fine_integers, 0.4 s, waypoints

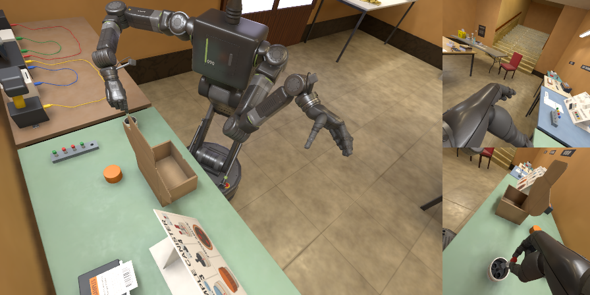R 362 -307 921, -8 7 -99, 66 75 0, 0, tips 15 37 124, 16 59 125, 7 44 63, -10 42 56, -22 41 51. L 390 498 1185, 81 27 -51, 25 -96 -12, 96, tips 15 12 123, 21 -106 124, 4 -106 125, -13 -107 122, -28 -104 102. Base. Camera 943 334 1648, -63 -18 -76, -42 90 14
36239,-30659,92123,-10806,-28455,-544,28,1529,3663,12373,1579,5942,12493,693,4439,6325,-992,4197,5578,-2174,4133,5082,38974,49773,118482,-25437,-2343,-14102,9600,1502,1197,12309,2112,-10565,12424,395,-10618,12530,-1256,-10691,12154,-2815,-10437,10222,0,0,0

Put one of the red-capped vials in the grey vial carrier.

34362,-29457,89462,-10813,-28452,-548,29,1619,4803,12057,1750,4845,12132,691,4439,6313,-1005,4219,5562,-2130,4135,5070,38920,49807,118490,-25428,-2345,-14115,9600,1500,1194,12310,2112,-10562,12425,395,-10616,12531,-1258,-10692,12153,-2816,-10435,10223,8,4,-2
